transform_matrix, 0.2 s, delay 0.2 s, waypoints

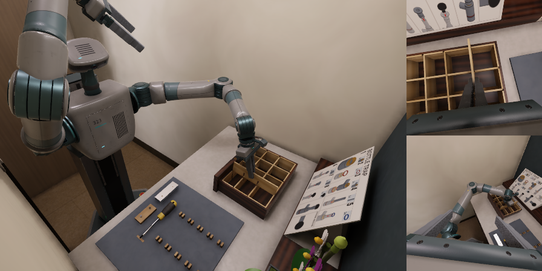R 275 90 677, 18 67 -72, 84 -48 -24, 128. L 723 284 114, 30 -2 -95, -8 -100 0, 5. Base. Camera 914 -410 849, -45 66 -60, 81 58 3
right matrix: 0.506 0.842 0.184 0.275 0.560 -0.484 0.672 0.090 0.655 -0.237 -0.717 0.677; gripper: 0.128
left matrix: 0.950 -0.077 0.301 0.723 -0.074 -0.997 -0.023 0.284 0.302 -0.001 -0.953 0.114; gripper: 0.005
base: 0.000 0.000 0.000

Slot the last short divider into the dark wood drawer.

right matrix: 0.508 0.842 0.180 0.276 0.559 -0.481 0.675 0.090 0.655 -0.242 -0.715 0.677
left matrix: 0.946 -0.063 0.317 0.725 -0.059 -0.998 -0.021 0.281 0.318 0.001 -0.948 0.111; gripper: 0.000
base: -0.001 0.000 0.000
